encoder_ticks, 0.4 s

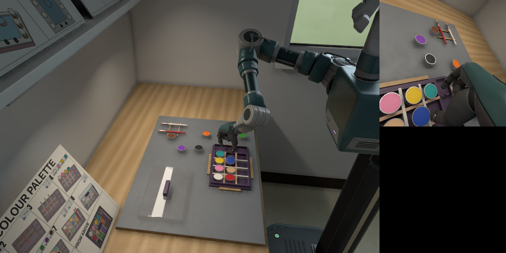R joints 101 22 -119 123 -116 95 -32, 435 -58 84, 0 -1 -100, 71 -71 0, 28, tips 15 17 125, 15 76 126, 6 43 66, -10 41 58, -22 41 53. Torso joints 630. Base. Camera 475 836 798, 10 -81 -57, -99 -13 1
3198,2303,693,3453,732,3131,1687,28,15,17,125,15,76,126,6,43,66,-10,41,58,-22,41,53,630,0,0,2048

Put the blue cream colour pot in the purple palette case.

3241,2455,642,3424,672,3048,1531,29,15,16,125,15,77,125,6,44,74,-10,41,64,-22,40,59,630,0,0,2048
